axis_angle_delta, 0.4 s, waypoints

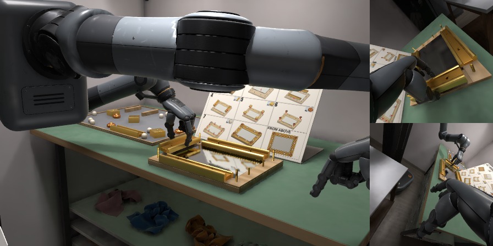R 456 -526 104, -1 1 -100, -10 100 1, 71, tips 17 -13 122, 29 105 124, 6 43 75, -13 40 67. L 489 78 53, 4 1 -100, -47 88 -1, 24, tips 16 -18 124, 26 -72 125, 6 -45 63, -14 -43 57. Base. Camera -112 -860 393, 53 81 -25, 84 -55 1

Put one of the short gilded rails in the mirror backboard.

right position: 0.0 0.0 0.0; gripper: 7.0; thumb: 0.0 0.0 0.0; index: 0.0 0.0 0.0; middle: 0.0 0.0 0.0; ring: 0.0 0.0 0.0
left position: 0.0 0.0 -0.9; gripper: 0.9; thumb: 0.2 -0.9 -0.1; index: -0.1 1.0 -0.2; middle: 0.0 0.0 0.0; ring: 0.0 0.0 0.0
base: 0.0 0.0 0.0
